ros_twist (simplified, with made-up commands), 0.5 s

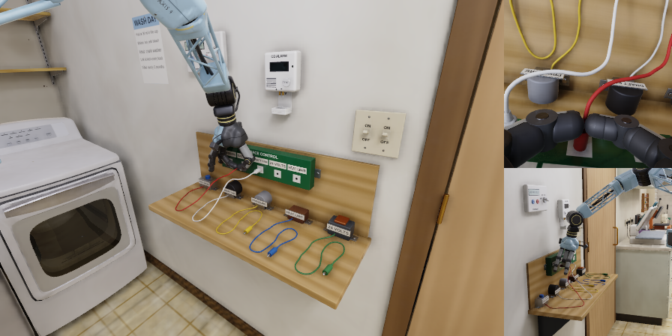R 701 488 156, 13 16 -98, -75 66 0, 0, tips 0 -16 159, 30 98 175, 0 7 161, -30 98 175. Camera 641 -366 504, 12 92 -38, 99 -15 -4

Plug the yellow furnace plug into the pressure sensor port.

twist: {linear: {x: -0.069, y: -0.076, z: 0.058}, angular: {x: -0.03, y: 0.07, z: -0.25}}
gripper: {position: 0.043}
thumb: {thumb_x: 0.000, thumb_y: -0.034, thumb_z: 0.003}
index: {index_x: 0.000, index_y: 0.032, index_z: -0.024}
middle: {middle_x: 0.000, middle_y: 0.044, middle_z: 0.005}
ring: {ring_x: 0.000, ring_y: 0.033, ring_z: -0.026}
